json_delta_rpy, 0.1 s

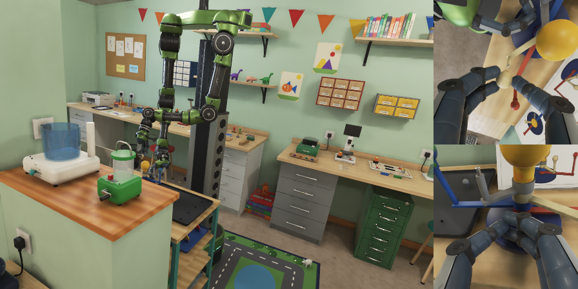R 358 30 793, 86 35 -37, 38 -93 0, 0, tips 0 -5 144, 12 4 146, -12 3 145. L 382 -52 908, -4 -11 -99, 86 50 -9, 14, tips 0 16 145, 12 -15 147, -12 -15 147. Base. Camera 1191 1171 1443, -74 -61 -29, -66 75 11

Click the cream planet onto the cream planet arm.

{"left": {"position": {"x": -0.4, "y": -0.4, "z": -0.1}, "grip": 0.00}}
